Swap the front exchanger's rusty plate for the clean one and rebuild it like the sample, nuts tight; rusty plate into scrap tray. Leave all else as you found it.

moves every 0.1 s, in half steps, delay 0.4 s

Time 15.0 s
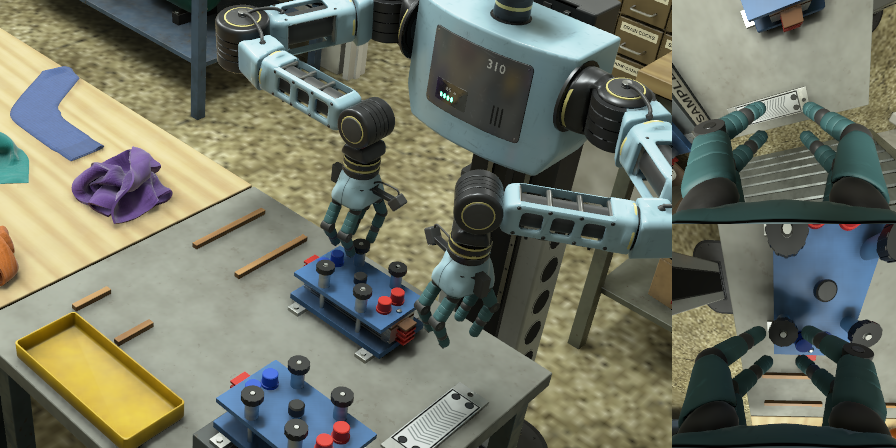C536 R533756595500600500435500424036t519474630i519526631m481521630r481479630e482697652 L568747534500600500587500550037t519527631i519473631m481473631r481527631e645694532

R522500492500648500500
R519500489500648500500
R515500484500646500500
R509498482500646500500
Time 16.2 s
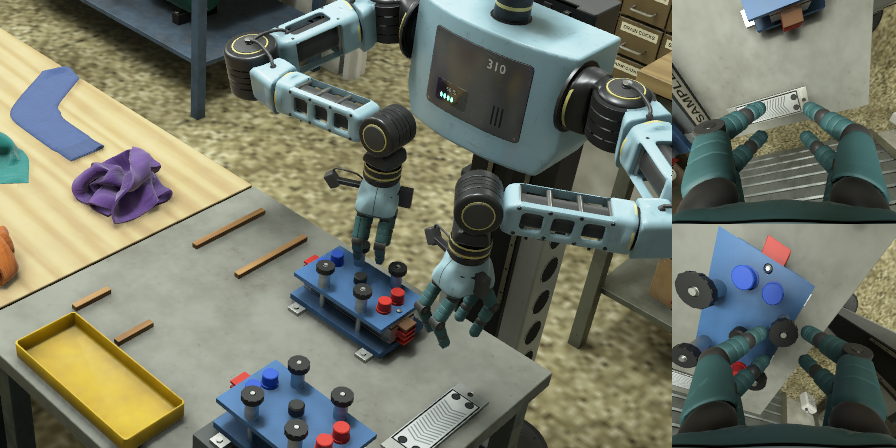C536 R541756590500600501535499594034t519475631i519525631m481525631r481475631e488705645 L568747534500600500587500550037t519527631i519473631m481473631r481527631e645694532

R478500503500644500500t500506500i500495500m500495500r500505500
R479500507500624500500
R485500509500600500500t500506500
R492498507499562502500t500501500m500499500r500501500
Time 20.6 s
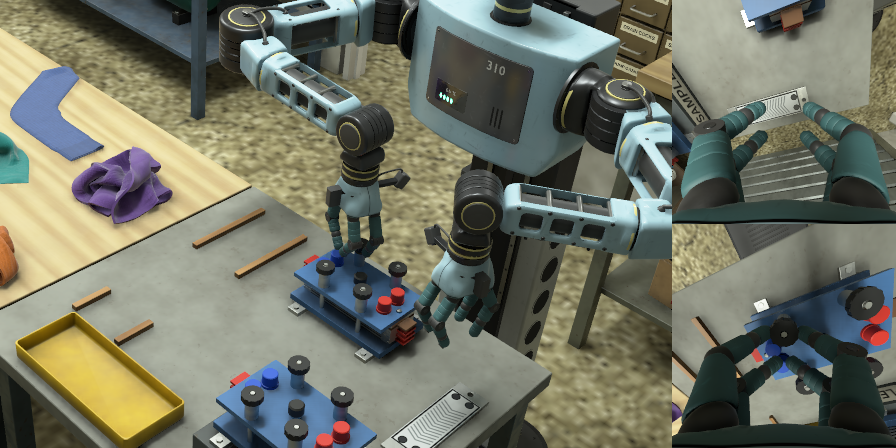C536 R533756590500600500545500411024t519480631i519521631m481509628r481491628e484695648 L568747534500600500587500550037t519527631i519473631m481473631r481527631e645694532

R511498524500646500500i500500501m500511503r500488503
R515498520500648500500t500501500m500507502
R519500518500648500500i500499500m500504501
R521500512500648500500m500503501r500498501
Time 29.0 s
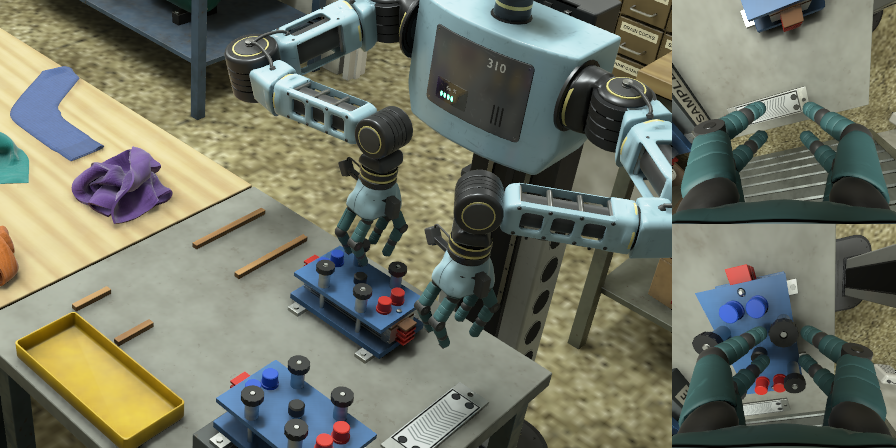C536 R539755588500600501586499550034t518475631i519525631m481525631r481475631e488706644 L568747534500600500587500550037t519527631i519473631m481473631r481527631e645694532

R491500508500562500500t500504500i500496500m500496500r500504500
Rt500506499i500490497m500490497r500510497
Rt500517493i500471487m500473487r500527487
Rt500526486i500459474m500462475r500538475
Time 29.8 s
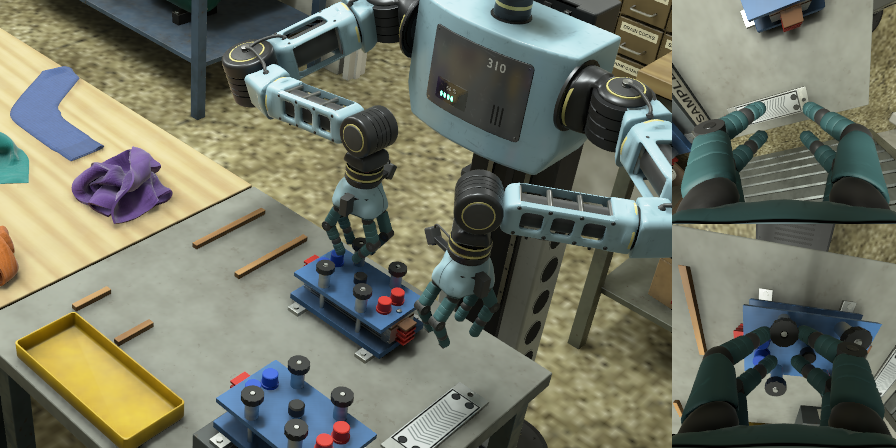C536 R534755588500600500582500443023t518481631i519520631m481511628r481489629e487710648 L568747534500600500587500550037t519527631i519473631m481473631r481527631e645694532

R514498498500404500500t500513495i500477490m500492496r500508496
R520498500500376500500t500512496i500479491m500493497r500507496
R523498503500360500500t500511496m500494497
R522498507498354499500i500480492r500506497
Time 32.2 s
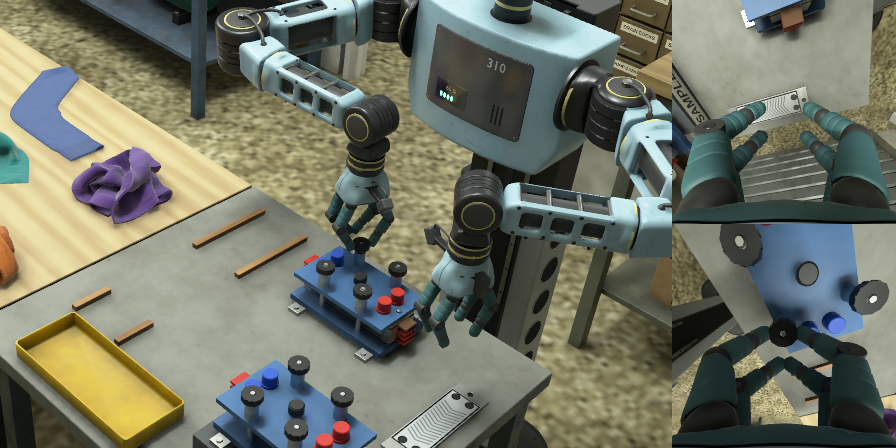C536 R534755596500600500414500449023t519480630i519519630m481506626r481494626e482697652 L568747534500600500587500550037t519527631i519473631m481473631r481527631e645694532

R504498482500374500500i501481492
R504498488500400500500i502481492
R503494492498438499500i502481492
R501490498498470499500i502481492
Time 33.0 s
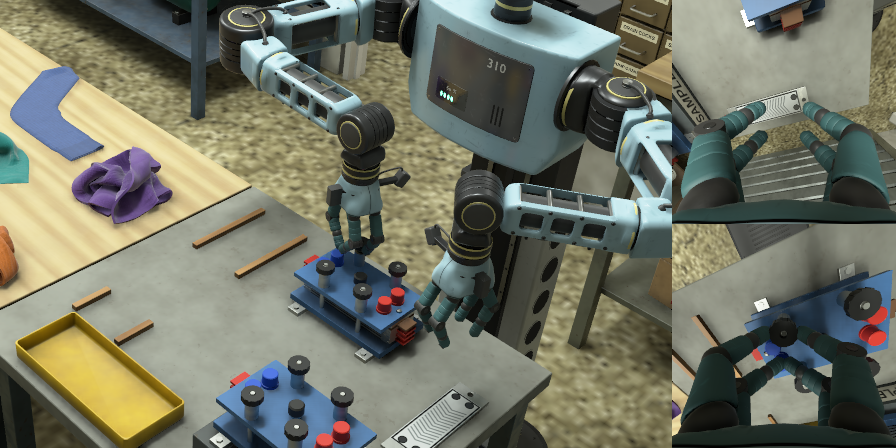C536 R533755590500600500549500413023t519480630i519519630m481506626r481494626e484695648 L568747533500600500587500550037t519527631i519473631m481473631r481527631e645694532

Ri502481492
R500496503t499511497i502482493m500495498r500505498
R500480503500502500500t499510497i502483493m500496498r500504498
R495464503500510500500i502484494m500497499r500503499 L499498504
R468462505500546500500t500509497i502484494 L487498513500506500500
R438474507500586500500i502485495m500498499r500502499e483480535 L472498526500516500500
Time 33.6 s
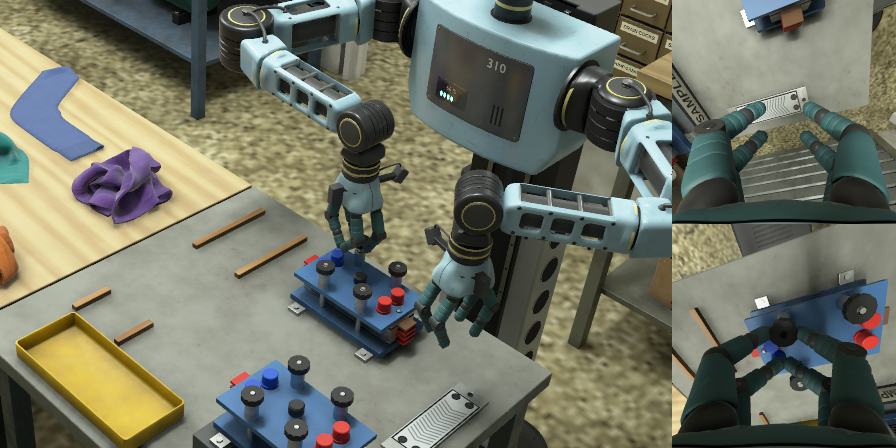C536 R533754590501600500553500415023t519480630i519519630m481506626r481494626e484694648 L568747534500600500587500550037t519527631i519473631m481473631r481527631e645694532

R420488508500614500500i502485495e480486545 L444498545500528500500
R413496510500624500500i502485495e483496548 L423498562500540500500
R417498508500626500500i502485495m500498499e485500542 L409498574500546500500
R421502509502626501500i502485495r500502499 L405500578500550500500
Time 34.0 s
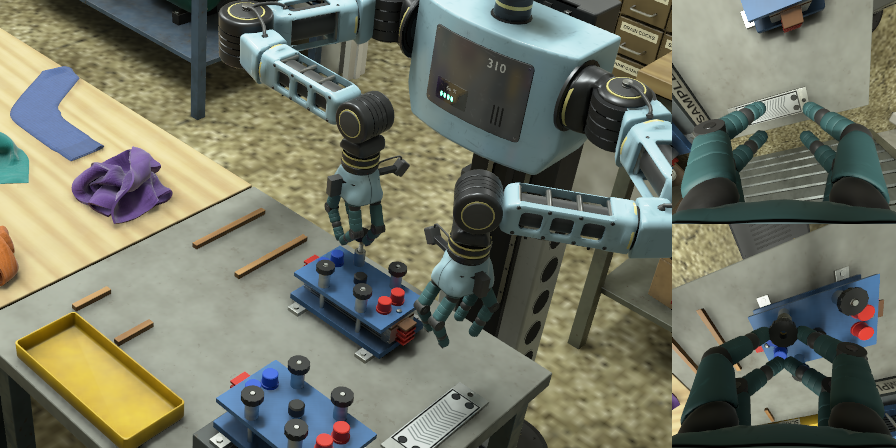C536 R531749590501600500545500411023t518480630i519519630m481507627r481494627e483693650 L568747534500600500587500549037t519527631i519473631m481473631r481527631e644694532

R427502506500626503500i502485494 L411500578500548500500
R431502504500626503500i502485494 L419498571499544502500
R433502501499626502500i502485494 L436498559500534503500
R436504498499628502500i502486495 L454498543500526503500
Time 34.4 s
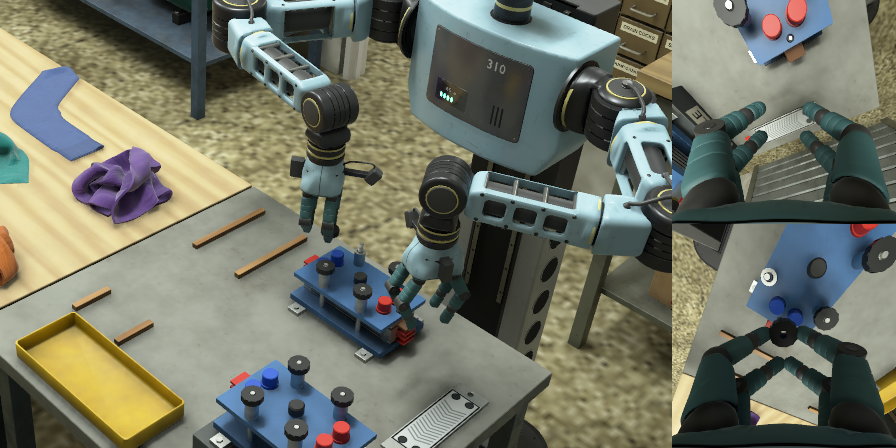C536 R519748590501600500485500401023t518480630i519519631m481507627r481494627e480691658 L558747541500600500594500534037t519527631i519473631m481473631r481527631e631694530

R437508493499628502500i502486495 L476500524
R439514490500626500500i502486495 L490500510
R443524485500626500500i502486495
R448536482500626500500i502486495
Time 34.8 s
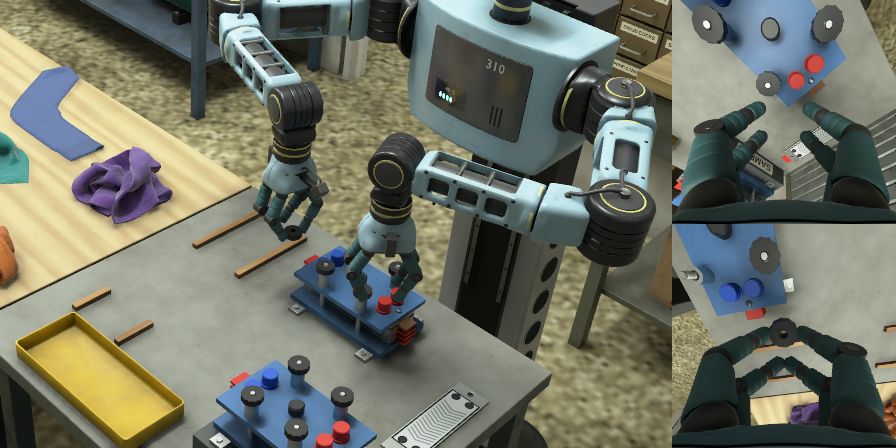C536 R504748591500600500415500448023t518480630i519519630m481507627r481493627e478691663 L541747555501600500600499504037t519527631i519473631m481473631r481527631e614695533

R455548480500626503500i502486495e505514484
R462560480500626503500i502486495
R473570479500626503500i502486495
R480576480499626502500i502486495
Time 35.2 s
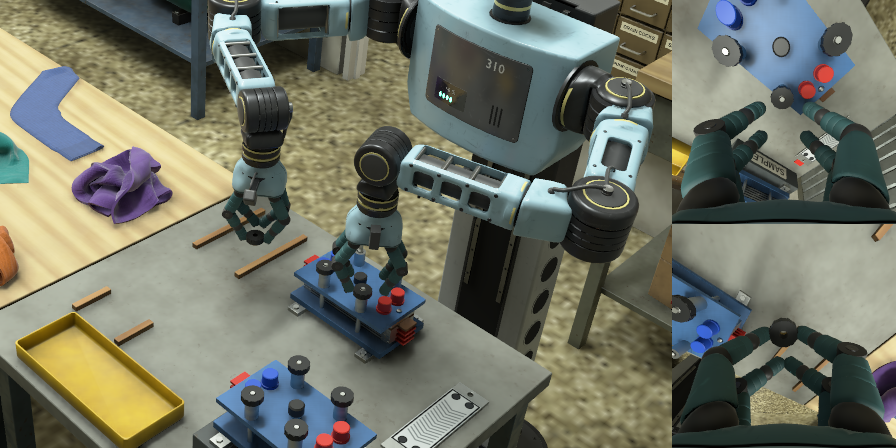C536 R492751589501600500403501522023t518480630i519519630m481507627r481493627e478693665 L537747558500600500600500497037t519527631i519473631m481473631r481527631e610695534

R488582480499626502500i502486495
R493582479499620502500i502486495
R497570485499588502500i502486495
R502554491499552502500i502486495
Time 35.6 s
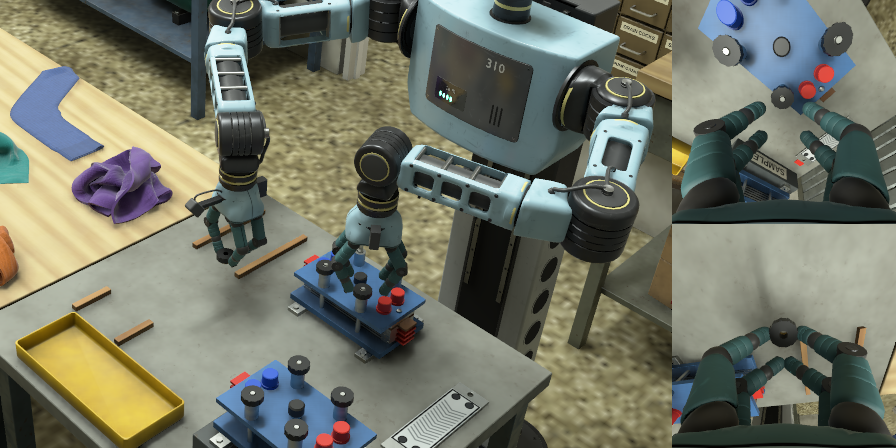C536 R485759586500600501438500578023t518480630i519519630m481507627r481493627e479697661 L537747558500600500600500498037t519527631i519473631m481473631r481527631e610695534

R502534497499522502500i502486495 L503498502
Rt500506498i502489496m500499499r500501499
Rt500502500i501496499m500499500r500501500
Rt500499500i500501500m500501500r500499500
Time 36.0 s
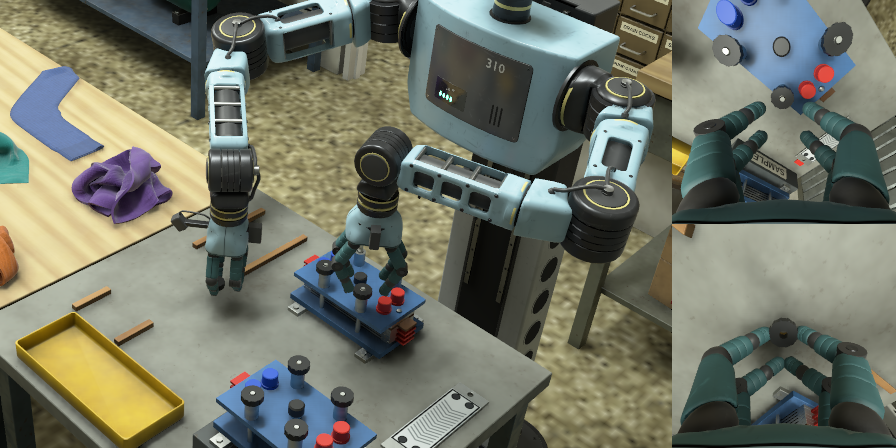C536 R483775582501600501513499599023t518480630i519519630m481507627r481493627e481704657 L537747558500600500600500498037t519527631i519473631m481473631r481527631e610695534

R503498502t500497500i500503500m500503500r500497500
Rt500495500i500505500m500505501r500495501
Rt500492500i500507500m500514503r500486503
Rt500495500i500505500m500515503r500485503
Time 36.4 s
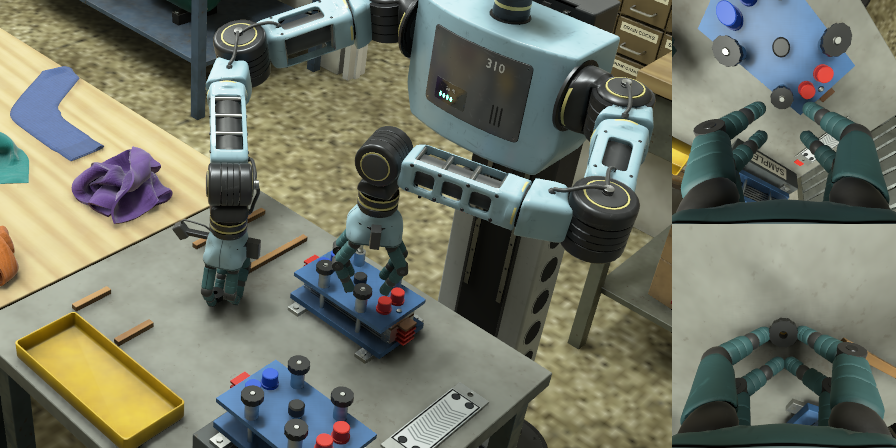C536 R483779581500600500523500597024t518480630i519519630m481507627r481493627e482706656 L538747558500600500600500498037t519527631i519473631m481473631r481527631e610695534

Rt500499500m500513503r500486503
Rm500509502
Rr500495501
R502498501
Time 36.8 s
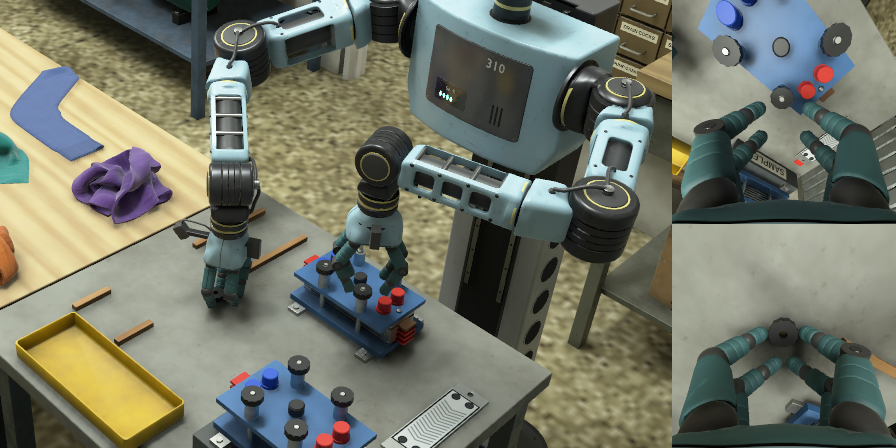C536 R483779581500600500523500597034t518475630i519524631m481512628r481488628e482706656 L538747558500600500600500498037t519527631i519473631m481473631r481527631e610695534

Rr500498500 L503500500
hold
hold
hold
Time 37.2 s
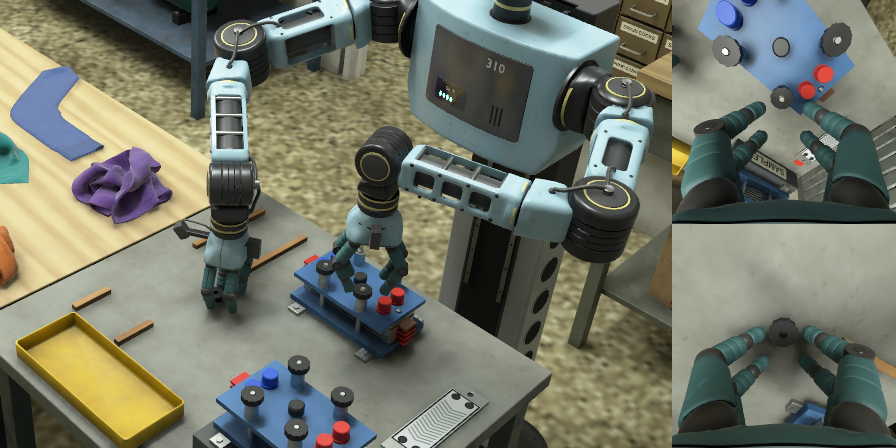C536 R483779582500600500523500597038t518473630i519527631m481526631r481475631e482706656 L538747558500600500600500498037t519527631i519473631m481473631r481527631e610695534

L499510502500502500500
L496522502500504500500
L496534502500506500500
L497540500500506500500
L500536500
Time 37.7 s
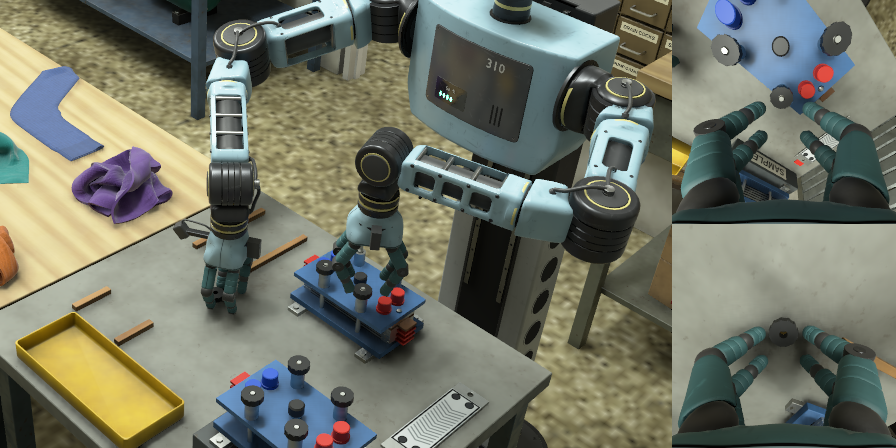C536 R483779581500600500523500597038t518473630i519527631m481526631r481473631e482706656 L538747558500600500600500498037t519527631i519473631m481473631r481527631e610695534

L502528501500504500500t500494500i500506500m500506500r500494500
Lt500495499i500506499m500506499r500495499
L503506502t500484495i500524492m500524492r500476492
Lt500495500i500505500m500505500r500495500
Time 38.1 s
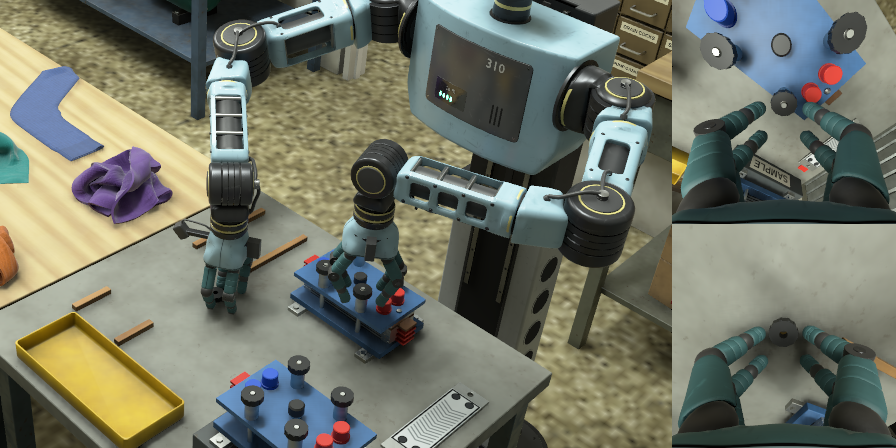C536 R483779581500600500523500597038t518473630i519527631m481526631r481473631e482706656 L537753558500600500600500494037t519527631i519473631m481473631r481527631e610697534

Lt500502501i500498501m500502501r500498501
Lt500499500i500505499m500499501r500501501
Lt500483493i500528487m500523489r500477489
Lt500470484i500545471m500540472r500460472
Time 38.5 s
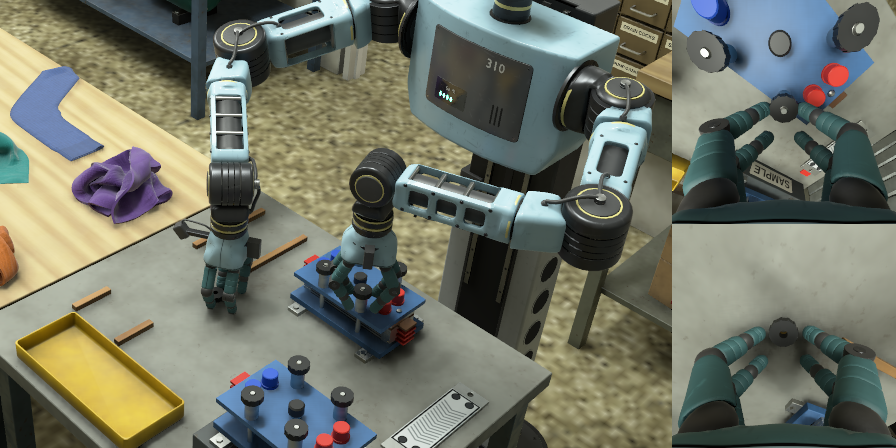C536 R483779581500600500523500597038t518473630i519527631m481526631r481473631e482706656 L537756558500600500600500493023t519520630i519480630m481485628r481515628e609699534

Lt500466479i500549461m500541465r500459465
Lt500467480i500548462m500533470r500466470
Lt500467481i500549462m500534471
Lr500466471
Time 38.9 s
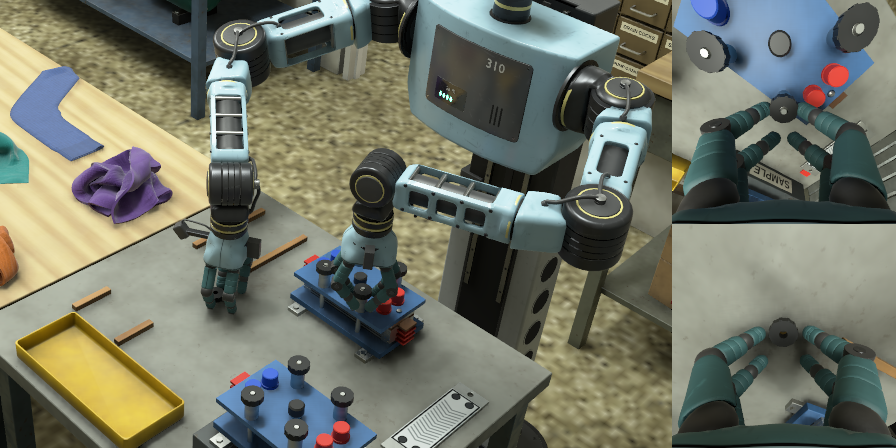C536 R483779581500600500523500597038t518473630i519527631m481526631r481473631e482706656 L537756558500600500600500493022t519519630i519481630m481494626r481506626e609699534

Li500548462m500533471
hold
Lt500468482i500548464m500533472r500467472
hold
L502498501500496500500
L506498502500478500500t499469483i500547465m500532473r500468473
L509498502500456500500
L510498503498438499500
L512498504498436499500
L509498502500454500500
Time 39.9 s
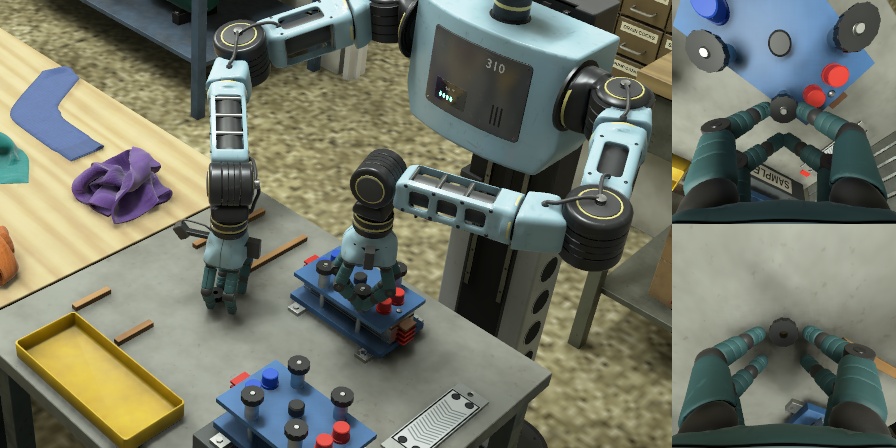C536 R483779581500600500523500597038t518473630i519527631m481526631r481473631e482706656 L537756558500600500600500494021t519518629i519481630m481496626r481505626e610699534

L506498502500476500500
hold
L503498500
hold
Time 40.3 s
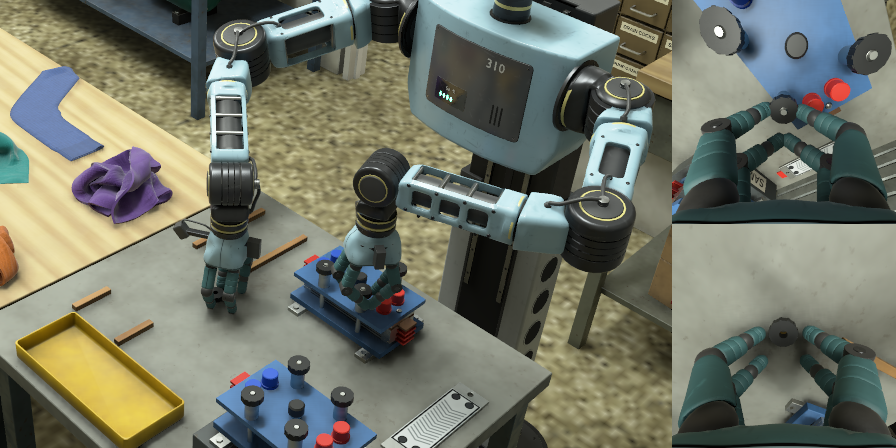C536 R483779582500600500523500597038t518473630i519527631m481526631r481473631e482706656 L538756558500600500597500524021t517518629i519481630m481496626r481505626e611699534

hold
hold
R503480500 L506498502500472500500
R503458500500506500500 L509498505500444500500
R502434497500528500500 L514498508500406500500
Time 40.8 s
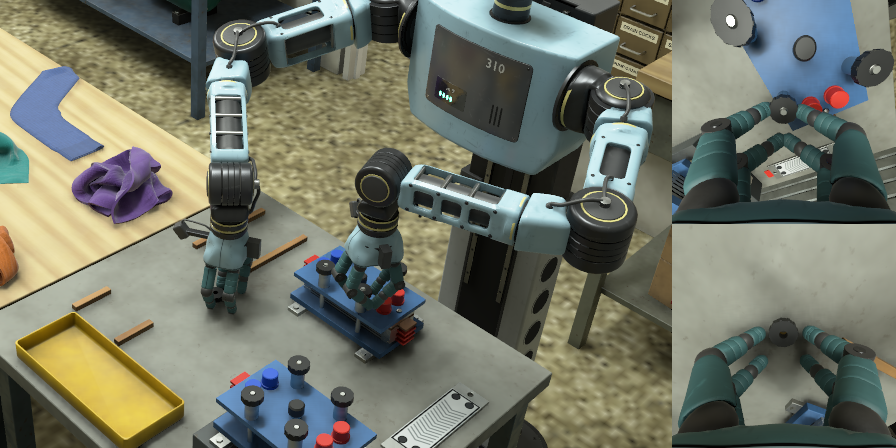C536 R483779582500600500523500597038t518473630i519527631m481526631r481473631e482706656 L539756558500600500594500533021t517518629i519481630m481496626r481505626e611700534

R501420496500558500500 L517498514500378500500
R502414497500586500500 L515498520500362500500e503502500
R504412501500606500500 L511498521500356500500
R509418512500616500500 L507498523502354501500
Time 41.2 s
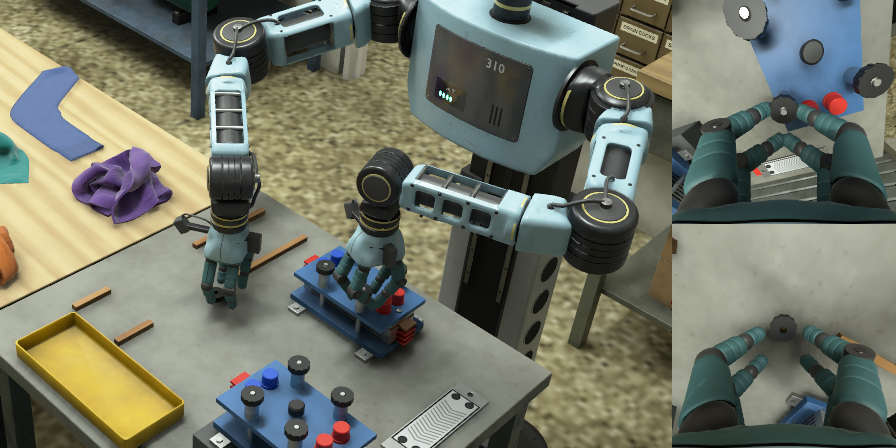C536 R483776581500600500524500597038t518473630i519527631m481526631r481473631e482705656 L539756559500600500589500545021t517518629i519481630m481496626r481505626e612700534

R514426524501622498500 L501498524502352501500
R522438537501622498500 L497498523502352501500
R527450549501622498500e488478539 L493498522500354500500
R533464559501622498500 L488498519500354500500t501469484i499547465m500532474r500468474
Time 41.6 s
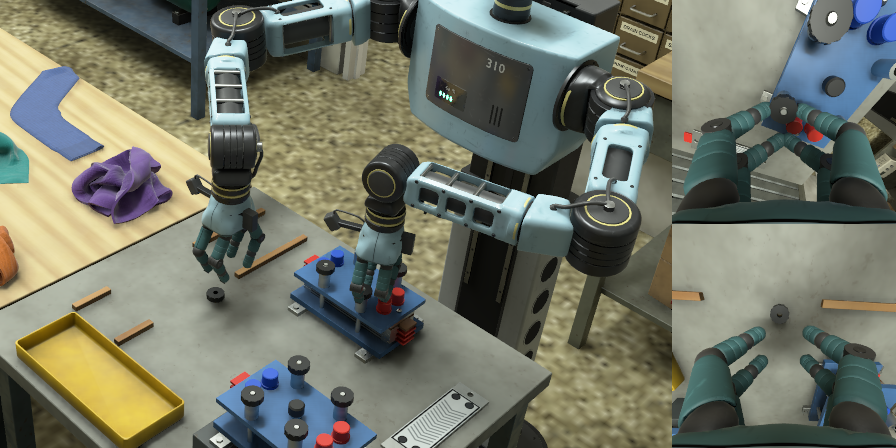C536 R483762581500600500563500577038t518473630i519527631m481526631r481473631e480699657 L541756561500600499532500595021t518518629i519481630m481496626r481505626e613701533

R535474566501620498500 L485498516500354500500i499547465
R535484563501606498500 L481498511502352501500i499547465
R529492553501586498500 L479498507502352501500i499546465
R521498534503554500500 L479498501500354500500i499546465m500531474
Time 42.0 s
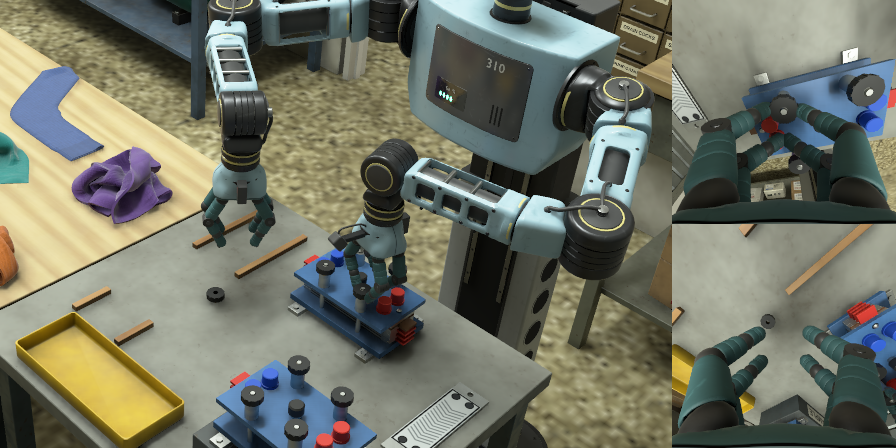C536 R487750587500600499600500505038t518473630i519527631m481526631r481473631e478695663 L541756566500600500438500578021t518518629i519481630m481496626r481505626e611703534

R512500517503526500500 L480498497500354500500t500470484i499546466m500531475r500469475
L482498491500354500500i499546466
L484498488499354502500i499545466
L488498483499354502500i498545466
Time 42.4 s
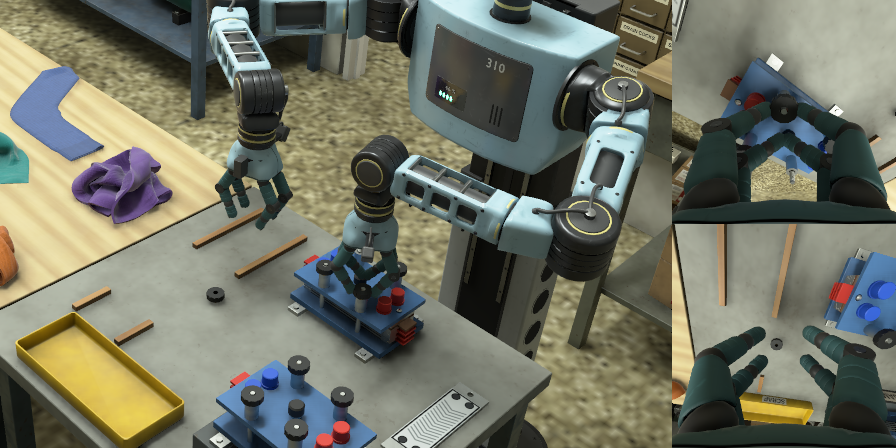C536 R491747597500600499587500451038t518473630i519527631m481526631r481473631e477694672 L537756567500600500401500512021t518518629i519481630m481496626r481505626e607705536

L492498481500354500500i498545466
L497498478500354500500i498545467
L502498478500354500500i498545467
L507498478498354499500i498545466
